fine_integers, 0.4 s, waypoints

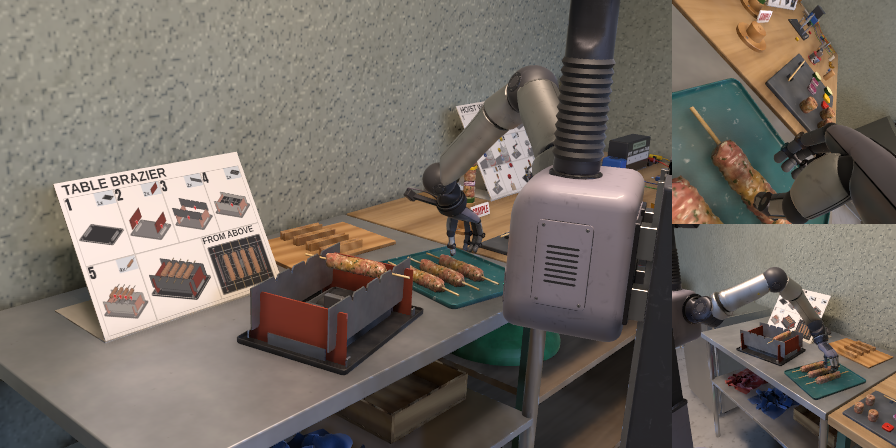R 346 -564 61, 0 0 -100, -43 -90 0, 34, tips 12 16 105, 17 62 106, 4 62 105, -10 63 102. Base. Camera -79 1080 641, 39 -87 -30, -91 -41 2
34596,-56440,6126,30607,-6914,40,3360,1210,1605,10466,1747,6244,10553,357,6206,10518,-1050,6272,10232,0,0,0

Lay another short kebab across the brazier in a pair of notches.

34514,-56258,2926,30610,-6912,46,3248,1217,1843,10466,1745,5997,10552,358,6009,10516,-1049,6027,10231,11,81,-8
